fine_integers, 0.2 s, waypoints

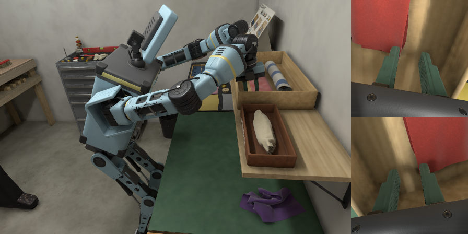R 627 -156 385, 20 -1 -98, 98 -4 20, 29. L 628 103 386, 21 0 -98, -98 6 -21, 28. Base. Camera 461 -1073 833, -15 84 -52, 99 13 -8
62721,-15614,38488,21511,20721,2047,2888,62780,10293,38563,-20464,21696,-2173,2835,0,0,0

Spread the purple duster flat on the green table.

62808,-15588,40377,21290,20496,2527,2863,62819,10244,40553,-20270,21482,-2595,2861,3,-11,1
